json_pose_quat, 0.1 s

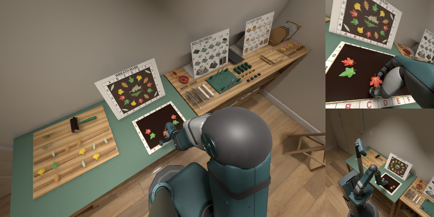R 124 425 51, -22 13 -97, 51 86 0, 24, tips 15 19 125, 15 72 125, 7 44 72. Base. Head 58 60. Camera -23 230 788, 26 42 -87, 85 -53 0
{"arm": {"position": [0.124, 0.425, 0.051], "rotation": [0.123, -0.261, -0.957, -0.033], "gripper": 0.024, "thumb": [0.015, 0.019, 0.125], "index": [0.015, 0.072, 0.125], "middle": [0.007, 0.044, 0.072]}, "base": [0.000, 0.000, 0.000], "head": [1.012, 1.047]}

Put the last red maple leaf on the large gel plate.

{"arm": {"position": [0.123, 0.425, 0.052], "rotation": [0.121, -0.262, -0.957, -0.034], "gripper": 0.021, "thumb": [0.015, 0.020, 0.124], "index": [0.015, 0.071, 0.125], "middle": [0.007, 0.044, 0.073]}, "base": [0.009, 0.000, 0.001], "head": [1.010, 1.047]}
